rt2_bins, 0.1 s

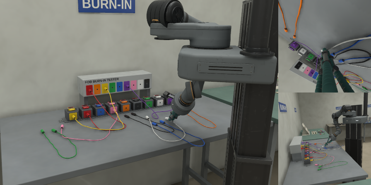R 206 -354 29, 34 -63 -69, -33 61 -72, 2. Base. Camera 113 973 526, 19 -95 -26, -98 -20 0

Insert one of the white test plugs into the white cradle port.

0 125 127 125 128 128 128 254 128 128 128
